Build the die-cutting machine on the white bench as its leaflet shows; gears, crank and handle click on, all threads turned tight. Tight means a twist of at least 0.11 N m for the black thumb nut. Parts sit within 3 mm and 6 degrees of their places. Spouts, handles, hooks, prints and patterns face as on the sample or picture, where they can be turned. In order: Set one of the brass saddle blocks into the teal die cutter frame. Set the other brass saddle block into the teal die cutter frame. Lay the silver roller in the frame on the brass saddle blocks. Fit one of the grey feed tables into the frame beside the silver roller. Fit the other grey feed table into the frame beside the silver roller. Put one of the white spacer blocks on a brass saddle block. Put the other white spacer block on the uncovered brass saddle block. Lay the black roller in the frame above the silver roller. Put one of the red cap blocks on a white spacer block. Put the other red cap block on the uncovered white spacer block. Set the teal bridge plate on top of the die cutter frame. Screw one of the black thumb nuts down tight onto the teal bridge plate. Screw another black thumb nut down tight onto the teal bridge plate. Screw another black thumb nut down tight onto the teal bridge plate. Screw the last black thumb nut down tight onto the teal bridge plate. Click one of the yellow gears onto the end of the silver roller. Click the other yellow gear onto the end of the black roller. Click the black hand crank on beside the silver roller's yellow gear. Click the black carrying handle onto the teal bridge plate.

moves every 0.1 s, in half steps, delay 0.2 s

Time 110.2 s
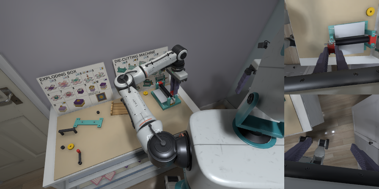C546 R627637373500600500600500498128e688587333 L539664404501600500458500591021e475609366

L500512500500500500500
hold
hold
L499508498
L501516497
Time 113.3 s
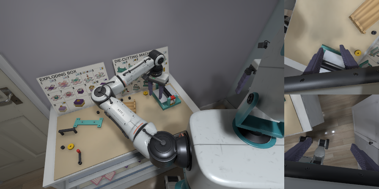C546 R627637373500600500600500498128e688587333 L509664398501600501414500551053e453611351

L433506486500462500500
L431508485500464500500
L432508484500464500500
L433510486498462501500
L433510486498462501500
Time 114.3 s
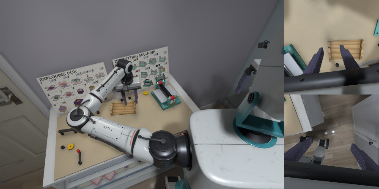C546 R627637373500600500600500498128e688587333 L472669390501600500402501482053e436613326

L433512486498464501500
L433512486501462502500
L435512485501462502500
L433512486500464500500
L433512486500464500500
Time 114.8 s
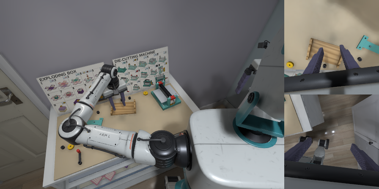C546 R627637373500600500600500498128e688587333 L453672386500600501414500448053e433614315

L432512484500462500500
L433512486501462502500
L433514486501462502500
L435514485498464501500
L435514485500464500500
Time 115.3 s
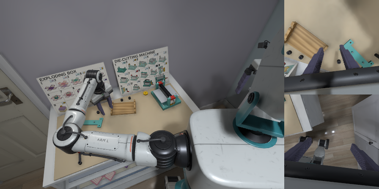C546 R627637373500600500600500498128e688586333 L435676383500600501438501422053e431614308

L433514486500462500500
L432514484500462500500
L433514486501464502500
L435514485499464503500
L438514486498464501500
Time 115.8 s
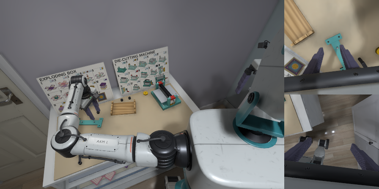C546 R627637373500600500600500498128e688586333 L416680379501600500469501405053e431614305

L449510489501470502500
L462508493501480502500
L479504495501490502500
hold
hold
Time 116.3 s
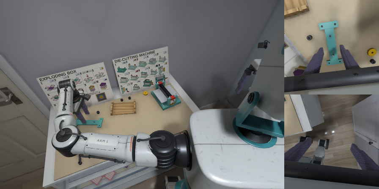C546 R627637373500600500600500498128e688586333 L403683376500600500495500400053e431614306

L500500500500500500500
hold
L500502500
L500520500
L500538500499500498500
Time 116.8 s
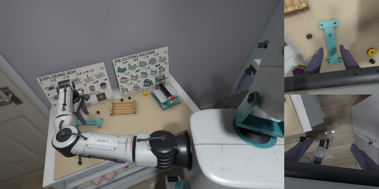C546 R627637373500600500600500498128e688586333 L402683376500600500496500400053e431614306

L500548500
L500548500
L501536502
L500524500
L500512500
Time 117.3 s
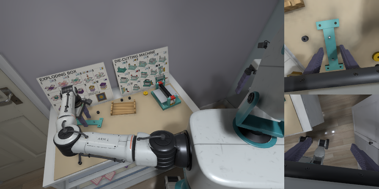C546 R627637373500600500600500498128e688586333 L403693376501600500496500400053e431616307

L500504500
hold
L500500500500500500460
L500500500500500500460
L500500500500500500460
L500498500500500500460
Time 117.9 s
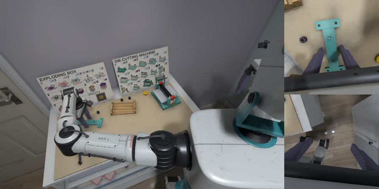C546 R627637373500600500600500498128e688586333 L403696376500600500496500400053e431616307

L500498500500500500490
L500498500500500500490
L500500500500500500490
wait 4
L505474502500504500500
L514448504500508500500
L540436515500514500500
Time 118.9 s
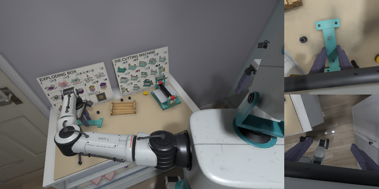C546 R627637373500600500600500498128e688586333 L403696376500600500496500400033e431616307

L566436525500518500500
L582444530498522501500
L589454534500524500500
L592462534499524498500
L593464533499522498500
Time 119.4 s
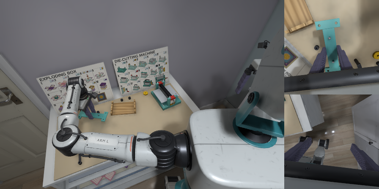C546 R627637373500600500600500498128e688586333 L416681380500600500482500402033e431615307

L594466535499522498500
L594468535499522498500
L597470536499522498500e511496549
L597474536500524500500e515496553
L597476536500524500500e517496557
